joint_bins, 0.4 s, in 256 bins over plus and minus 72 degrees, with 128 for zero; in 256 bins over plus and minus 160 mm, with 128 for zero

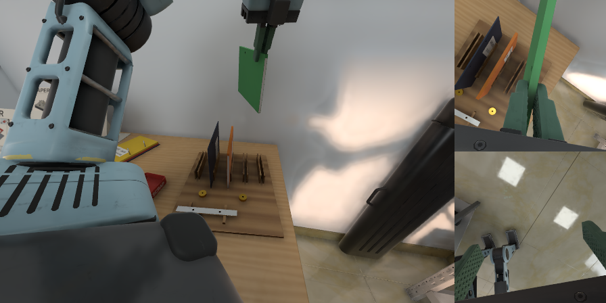R joints 10 127 32 104 123 -85 31, 471 -372 186, 0 0 -100, 0 -100 0, 110. L joints 9 144 49 72 -73 107 -94, 526 407 406, 19 39 -90, 93 -36 4, 8. Torso joints 287. Base. Head 56 33. Camera 200 74 408, 47 70 -54, 83 -56 0

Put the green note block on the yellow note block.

128 128 128 128 128 128 128 255 133 121 116 137 117 126 150 0 128 128 128 128 128 128
